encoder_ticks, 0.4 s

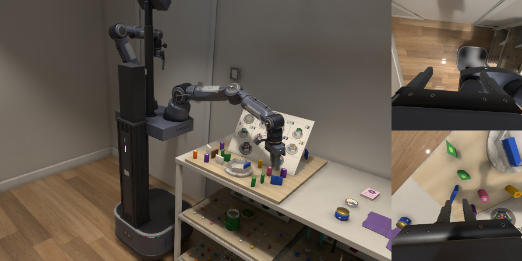R joints 81 61 -57 33 61 74 102, 22 -852 111, 8 -13 -99, 55 83 -7, 26. L joints 19 -19 21 112 -14 86 2, 269 267 400, 0 0 -100, 0 -100 0, 110. Torso joints 581. Base. Camera -1210 -1404 776, 71 61 -36, 66 -75 4
2973,2737,1401,2425,2740,2892,3214,26,2263,1834,2284,3322,1894,3025,2069,110,581,0,0,2048

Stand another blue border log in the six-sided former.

3021,2780,1407,2318,2764,2900,3570,26,2263,1834,2284,3322,1893,3025,2069,110,581,0,0,2048
